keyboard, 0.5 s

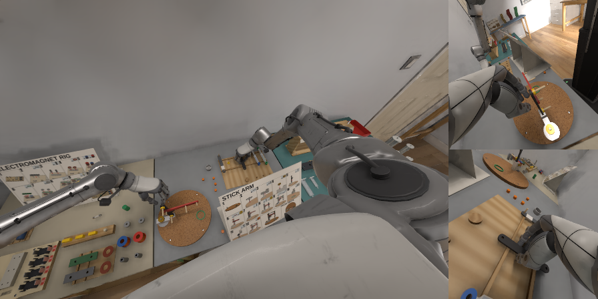R 120 829 546, 0 100 0, -96 0 -27, 14, tips 16 34 134, 26 65 135, 6 65 135, -11 44 65. L -276 636 214, 6 98 -20, -96 0 -27, 11, tips 16 -37 134, 25 -64 135, 7 -64 135, -11 -65 131. Base. Head -24 52. Camera 851, 0 79 61, 100 0 0

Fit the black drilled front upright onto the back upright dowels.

R> d1 r27 x14 ring 0 2 -3
